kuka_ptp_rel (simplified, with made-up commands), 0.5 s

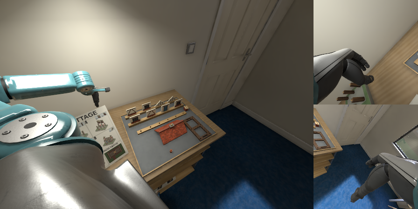R joints 76 52 -58 134 -122 100 -111, 429 -200 309, 0 0 -100, 100 0 0, 96, tips 15 -12 123, 21 106 124, 4 106 125. L joints 83 121 -96 121 46 -70 80, 220 647 203, -10 6 -99, -36 -93 -2, 27, tips 15 -25 124, 21 -67 126, 4 -67 125. Torso joints 373. Base. Head 43 41. Camera 108 57 617, 55 51 -66, 68 -73 0

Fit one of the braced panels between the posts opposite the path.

L: PTP_REL {A1 0.01, A2 -18.36, A3 2.55, A4 0.34, A5 -0.56, A6 -13.04, A7 16.47}
L: GRIP(21.1)
L: SET_thumb({thumb_x 0.0, thumb_y -2.8, thumb_z -0.4})
L: SET_index({index_x 0.0, index_y 3.6, index_z -0.9})
L: SET_middle({middle_x 0.0, middle_y 1.5, middle_z 0.1})
